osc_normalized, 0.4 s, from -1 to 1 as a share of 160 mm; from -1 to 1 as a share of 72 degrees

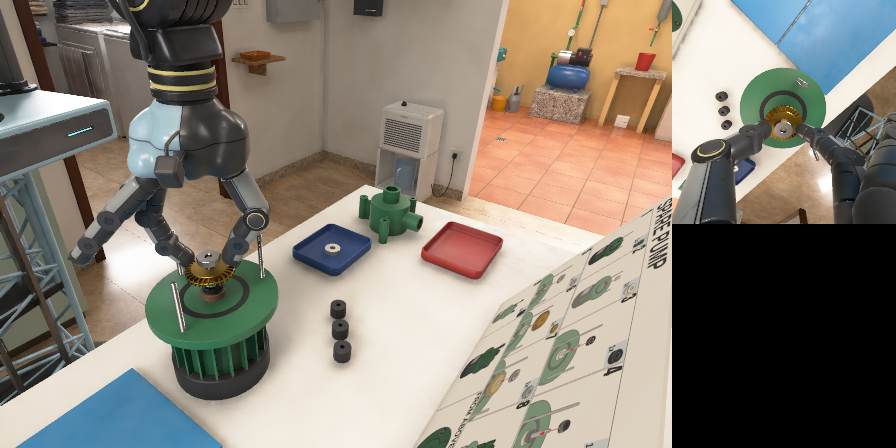R 621 -81 190, -1 0 -100, -92 -40 1, 31, tips 0 -29 176, 30 125 157, 0 26 178, -30 124 157. Base. Camera 896 -412 467, -29 81 -51, 94 35 3

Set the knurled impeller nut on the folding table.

[0.000, 0.000, 0.000, 0.000, 0.000, 0.000, 0.90, 0.000, 0.032, -0.005, 0.000, -0.014, 0.011, 0.000, -0.057, -0.016, 0.000, -0.009, 0.008, 0.000, 0.000, 0.000]
